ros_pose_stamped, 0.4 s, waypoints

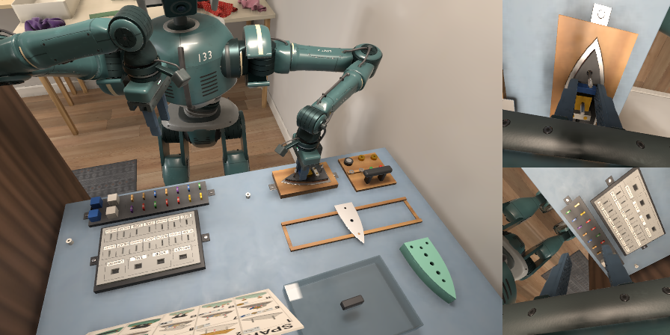R 360 -41 317, 0 1 -100, 97 -25 0, 44. L 312 327 50, 0 0 -100, -99 -12 0, 25. Base. Camera 896 115 743, -66 6 -74, 10 100 0
right_pose: {position: {x: 0.3601, y: -0.0410, z: 0.3170}, orientation: {x: -0.792, y: -0.611, z: -0.002, w: 0.002}}
right_gripper: {position: 0.0439}
left_pose: {position: {x: 0.3118, y: 0.3274, z: 0.0497}, orientation: {x: 0.748, y: -0.664, z: 0.000, w: 0.000}}
left_gripper: {position: 0.0249}
base: {forward: 0.0000, left: 0.0000, turn_left: 0.000}

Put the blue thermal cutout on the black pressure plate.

left_pose: {position: {x: 0.3125, y: 0.3277, z: 0.0449}, orientation: {x: 0.749, y: -0.662, z: 0.000, w: 0.000}}
left_gripper: {position: 0.0182}
base: {forward: 0.0000, left: 0.0003, turn_left: 0.000}
